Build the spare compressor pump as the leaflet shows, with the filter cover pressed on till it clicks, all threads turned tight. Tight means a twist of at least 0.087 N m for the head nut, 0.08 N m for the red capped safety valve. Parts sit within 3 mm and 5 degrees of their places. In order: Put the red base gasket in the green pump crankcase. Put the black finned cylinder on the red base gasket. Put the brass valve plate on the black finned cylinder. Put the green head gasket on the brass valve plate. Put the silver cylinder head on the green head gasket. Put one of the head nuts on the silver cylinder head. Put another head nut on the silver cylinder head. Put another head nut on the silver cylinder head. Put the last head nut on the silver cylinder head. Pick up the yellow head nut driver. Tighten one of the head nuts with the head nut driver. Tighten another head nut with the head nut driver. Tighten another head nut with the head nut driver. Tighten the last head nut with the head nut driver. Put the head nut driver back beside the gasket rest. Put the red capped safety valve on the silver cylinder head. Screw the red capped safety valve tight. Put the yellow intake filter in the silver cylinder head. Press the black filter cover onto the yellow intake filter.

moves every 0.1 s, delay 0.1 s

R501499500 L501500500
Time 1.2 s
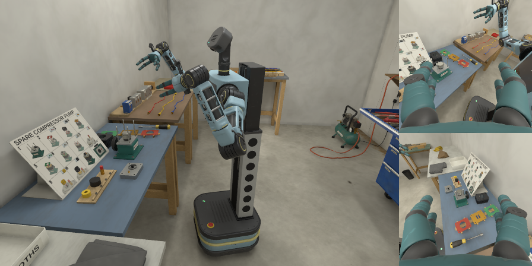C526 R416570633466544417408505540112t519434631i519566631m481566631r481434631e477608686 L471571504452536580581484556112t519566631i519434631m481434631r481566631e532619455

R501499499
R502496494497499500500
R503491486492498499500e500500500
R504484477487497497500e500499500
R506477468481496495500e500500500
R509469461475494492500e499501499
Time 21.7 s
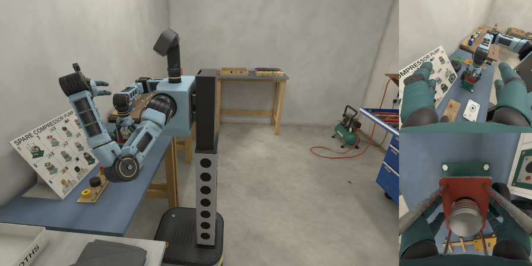C526 R398653545500600500401500511078t518453631i519547631m481547631r481453631e411597620 L390571481478536591594484530112t519566631i519434631m481434631r481566631e434619416

R501501501i500496500r500504500
Rm500496500
Rt500502500i500497500m500497500r500503500
Rt500501500i500499500m500499500r500501500
Rt500499500i500501500m500501500r500499500
Rt500497500i500503500m500503500r500497500
Rt500495500i500505500m500505500r500495500
Rt500492500i500508500m500508500r500492500
Rt500494500i500506500m500506500r500494500
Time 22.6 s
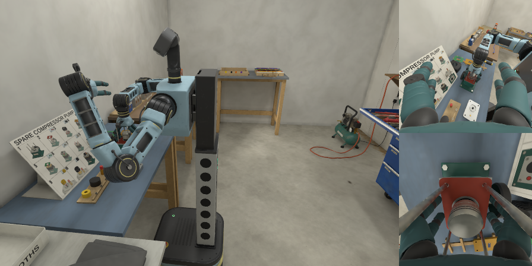C526 R398654545501600500401501511084t518450631i519551631m481550631r481450631e411598620 L390571481478536591594484530112t519566631i519434631m481434631r481566631e434619416

Ri500503500
hold
hold
R501498501
R501494501
R501490501
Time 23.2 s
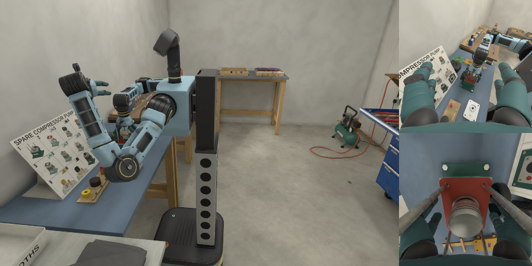C526 R398653545501600500401501511095t518444631i519556631m481556631r481444631e411598620 L390571481478536591594484530112t519566631i519434631m481434631r481566631e434619416

R501488501e499492499
R501488500e499491500
R501487500
R501487501
R501487501
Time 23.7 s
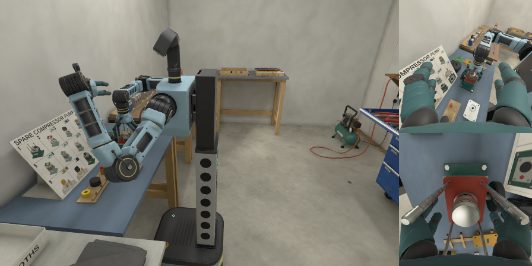C526 R398648545500600500401500511095t518444631i519556631m481556631r481444631e410594620 L390571481478536591594484530112t519566631i519434631m481434631r481566631e434619416

R501486501
R501481501
R499474502500498501500
R494467505500490501500
R486464509500480501500
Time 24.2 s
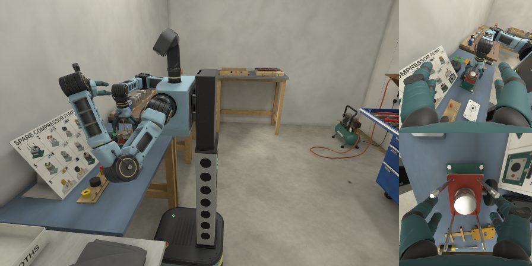C526 R397640545500600500400500510095t518444631i519556631m481556631r481444631e410591621 L390571481478536591594484530112t519566631i519434631m481434631r481566631e434619416

R476475515500466502500
R468492520500456503500
R463509525501450504500
R501500505499500499500i500501500r500511503
R502502504498500499500r500507502
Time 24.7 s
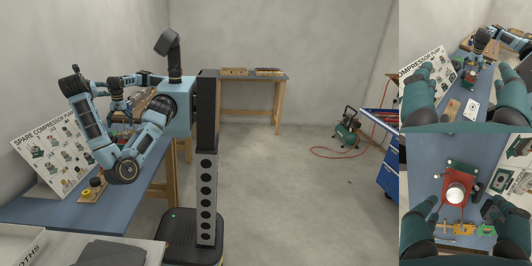C526 R391632546498600498402498482095t518444631i519556631m481556631r481439630e411588622 L390572479477536591594484530112t519566631i519434631m481434631r481566631e434619416

Rr500508502
hold
Rr500507501
R501501503r500507501
R501501502r500507501
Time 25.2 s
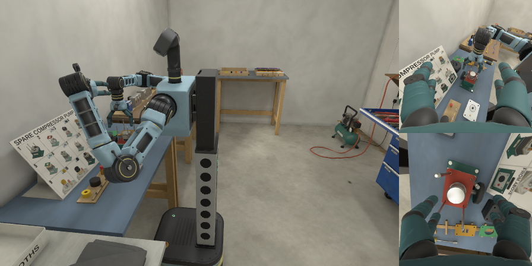C526 R392632546499600497401499483096t518444631i519556631m481556631r481442631e411588622 L390571480478536591594484530112t519566631i519434631m481434631r481566631e434619416

R501501501
Rr500507501
R502500500
Rr500507502
R502499498r500504501
